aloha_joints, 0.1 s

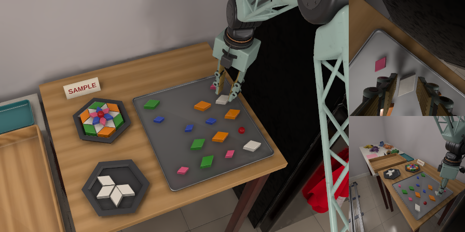R joints 13 48 90 0 42 46, 865 -198 55, 0 0 -100, -86 -51 0, 40. Torso joints 149. Camera 184 319 1026, 53 -25 -81, -38 -92 4
[0.233, 0.842, 1.577, -0.002, 0.724, 0.806, 0.23, 0.149]

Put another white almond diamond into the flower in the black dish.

[0.233, 0.854, 1.581, -0.002, 0.708, 0.807, 0.23, 0.149]
